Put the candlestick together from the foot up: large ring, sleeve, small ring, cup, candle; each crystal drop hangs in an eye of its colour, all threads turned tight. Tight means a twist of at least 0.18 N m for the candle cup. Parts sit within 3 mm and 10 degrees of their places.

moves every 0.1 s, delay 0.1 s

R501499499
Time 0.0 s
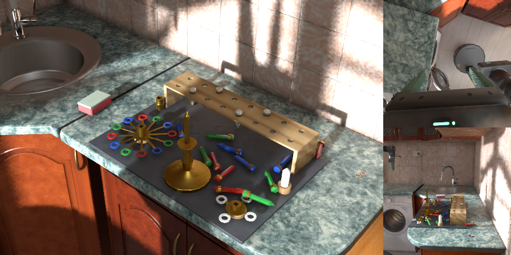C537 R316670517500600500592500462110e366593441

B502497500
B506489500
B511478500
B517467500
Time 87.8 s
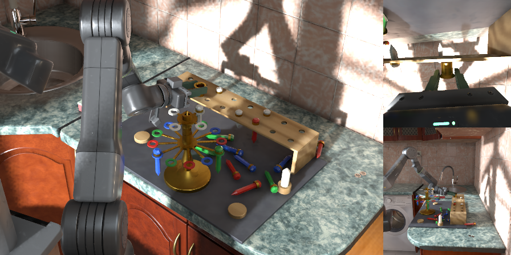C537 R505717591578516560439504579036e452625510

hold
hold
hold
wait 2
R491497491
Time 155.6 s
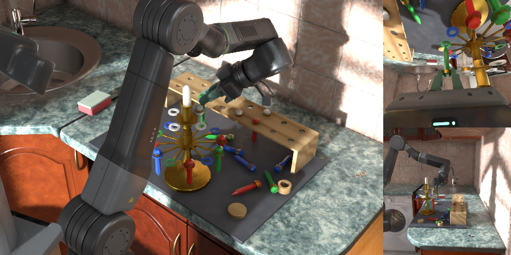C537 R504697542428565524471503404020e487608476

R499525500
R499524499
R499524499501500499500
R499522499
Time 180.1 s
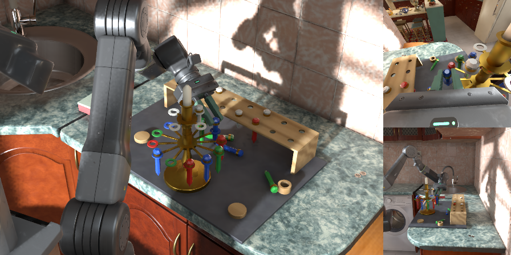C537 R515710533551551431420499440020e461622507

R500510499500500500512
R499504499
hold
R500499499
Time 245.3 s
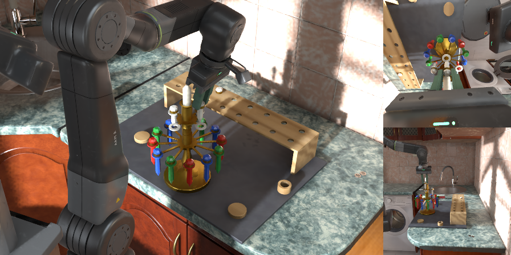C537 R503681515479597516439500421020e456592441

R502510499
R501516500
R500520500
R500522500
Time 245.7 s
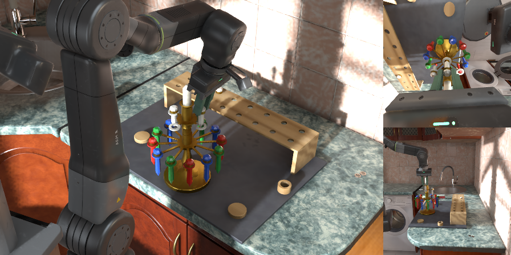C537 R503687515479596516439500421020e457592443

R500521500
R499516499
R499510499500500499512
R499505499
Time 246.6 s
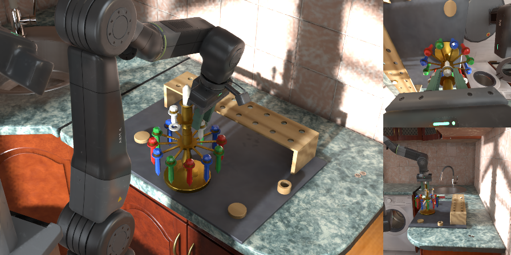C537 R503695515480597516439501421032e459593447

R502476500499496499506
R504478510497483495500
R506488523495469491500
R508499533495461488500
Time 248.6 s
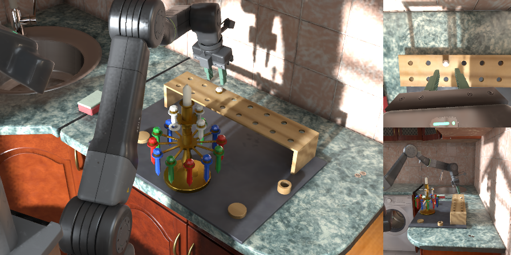C537 R518714594515597520580500440038e470623506

hold
R500499499
hold
hold
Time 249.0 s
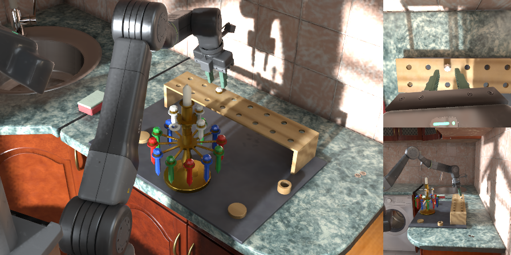C537 R518716595516597520580500440038e471624506

R501506501
R503513502
R503516503
R503514502501501500500
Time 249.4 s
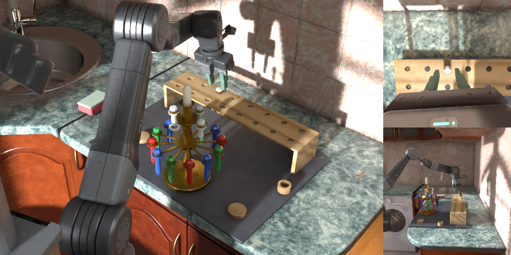C537 R519720596516597520580500440038e472626508

R501508500
R500503499
R500500499
R500500499500500500462
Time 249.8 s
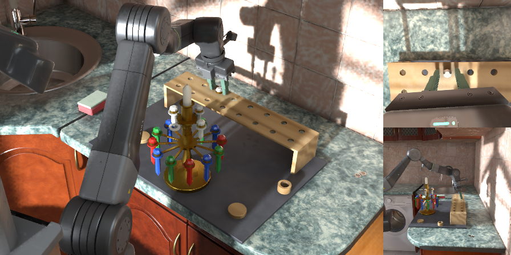C537 R519723596516597521579500439038e472627509

hold
hold
hold
hold
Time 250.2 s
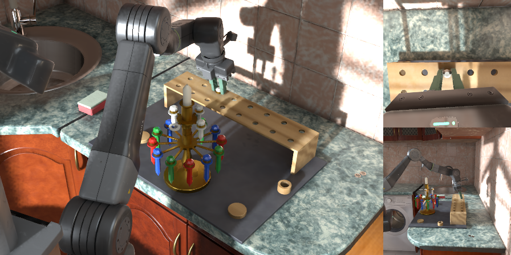C537 R520723596516597521579500439020e472627509

hold
R500497499
R500487499
R500475499
R499465499
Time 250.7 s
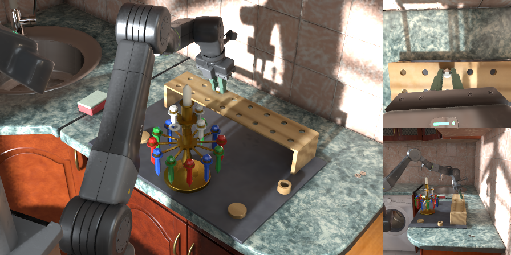C537 R520720596516597521579500439020e472626508

R496460497
R484462491500501500500
R472467485500502500500
R463472481500503500500
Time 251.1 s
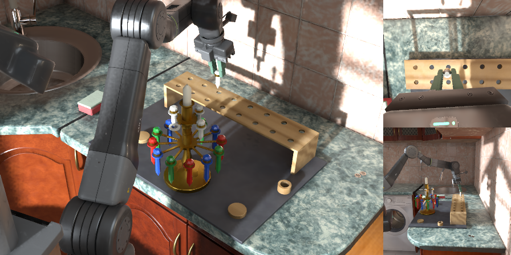C537 R515704594516596521579501438020e467618500

R459475479499503500500
R458477478499503500500
R458477478500503500500
R459477476500503500500
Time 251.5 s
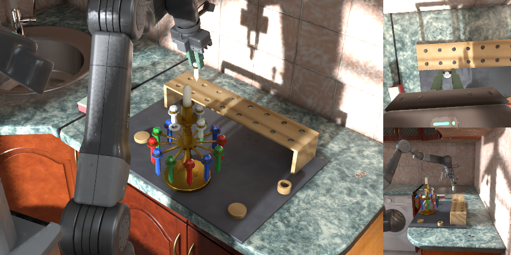C537 R497693585517596520576500435020e457608489

R461477474500503501500
R464478470500504501500
R468479466500504500500
R475481460500504500500
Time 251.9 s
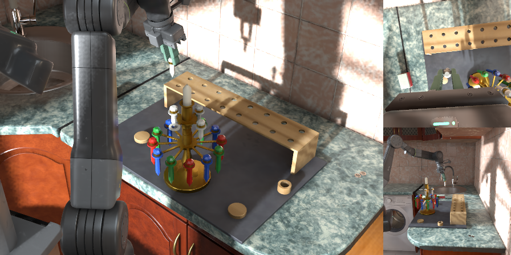C537 R479683572518596519572500430020e451600474

R482484454499504501500
R492487450499504501500
R501491449500504500500
R509495449500504500500
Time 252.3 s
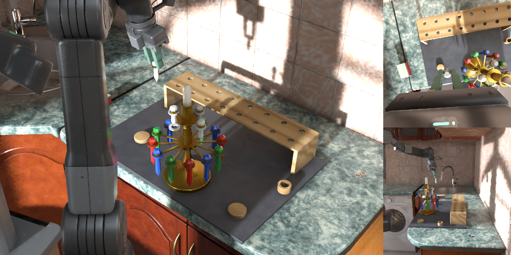C537 R474678554519597518568501426020e449593453

R514497450499503500500
R517498450499503500500
R519500451500503500500
R519500452500503500500
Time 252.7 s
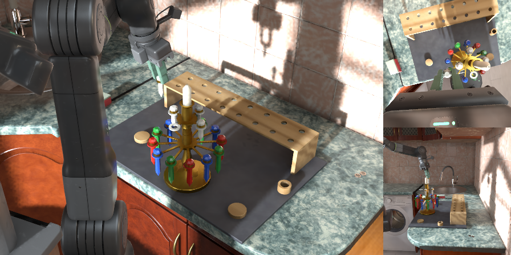C537 R482677529520597517564501423020e450591434

R517502455499503500500
R512507466499503500500
R508512479
R504509491
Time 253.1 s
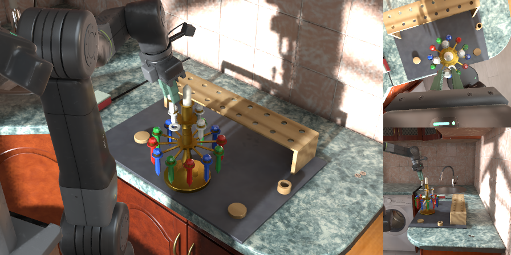C537 R487680514520597516561501421020e449592423

hold
hold
R500504500
R499510500500500499500
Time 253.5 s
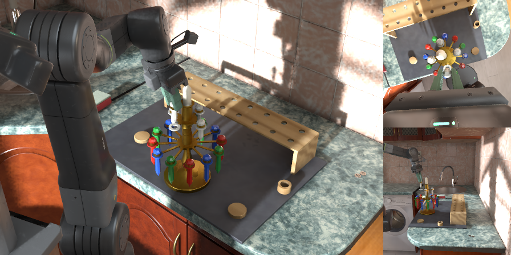C537 R488681514520597516561500421020e449592423

R499517500
R500520500
R501522500
R500522500
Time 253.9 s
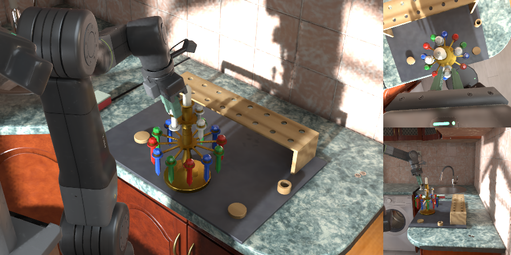C537 R488688514521596516561500421020e449591427

R500516500
R500510500501500500512
R500504499
R500501499500500500500
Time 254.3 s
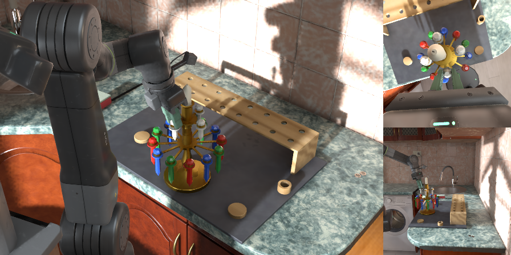C537 R488695514521596516561500421020e450591429

hold
hold
R500500500
hold
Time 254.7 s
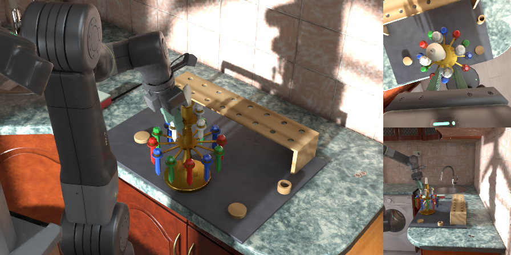C537 R488695514521596516561500421032e450591430

hold
R498488499
R496475496
R488468488
R480467479500500500528
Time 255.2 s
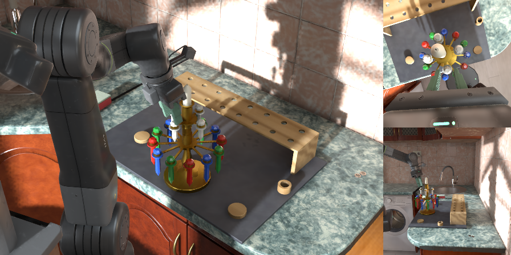C537 R485686511521596516561500421032e449592422

R475470473
R474475471
R479482477
R486489485
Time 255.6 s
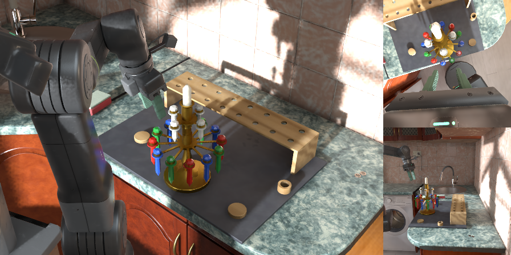C537 R475675500521596517561500421060e451595402

R493495493
hold
hold
hold
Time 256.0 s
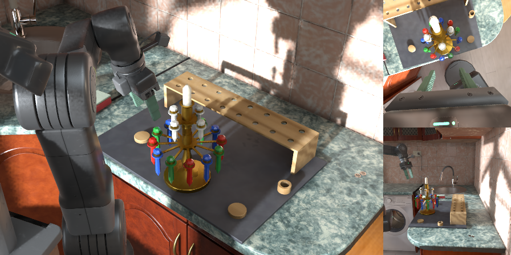C537 R473674498521596516561500421060e453596400

hold
hold
hold
hold
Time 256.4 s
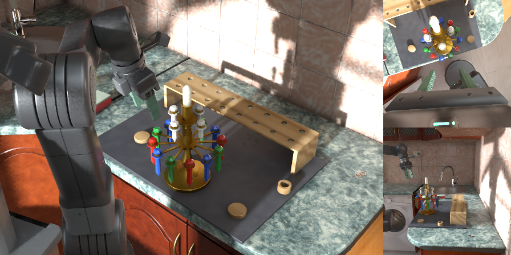C537 R473674498521596516561500421060e453596400

hold
hold
hold
hold
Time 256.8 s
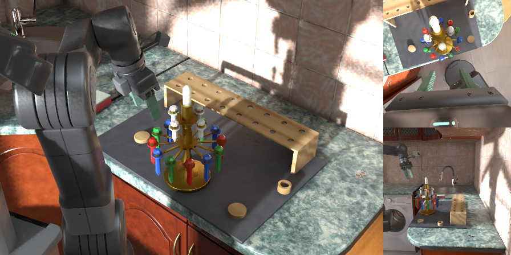C537 R473674498521596516561500421060e453596400

done
